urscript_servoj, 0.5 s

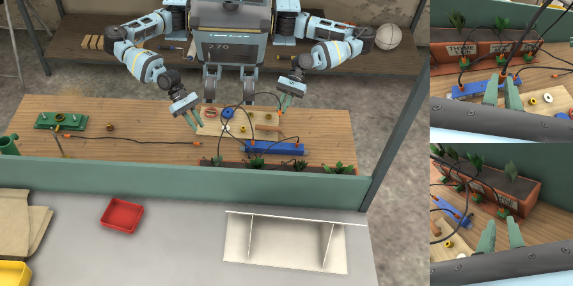R joints 134 43 -104 103 -101 32 25, 632 -93 170, 57 57 -59, 71 -71 0, 21. L joints 127 73 -96 136 -135 47 58, 525 227 178, 79 -36 -49, -42 -91 0, 12. Torso joints 376. Base. Camera 1731 64 1398, -64 -5 -77, -8 100 -1
servoj([2.3338, 0.7450, -1.8235, 1.7925, -1.7569, 0.5590, 0.4372]) # right
rq_move(206) # right
servoj([2.2232, 1.2756, -1.6699, 2.3767, -2.3486, 0.8163, 1.0163]) # left
rq_move(226) # left
set_torso([0.376])
set_base([0.000, 0.000, 0.0000])

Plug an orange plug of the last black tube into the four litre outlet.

servoj([2.4741, 1.0266, -1.8077, 1.9833, -1.4771, 0.8217, 0.1986]) # right
servoj([2.1268, 1.2381, -1.7165, 2.3252, -2.5156, 0.7573, 1.0920]) # left
rq_move(255) # left
set_torso([0.377])
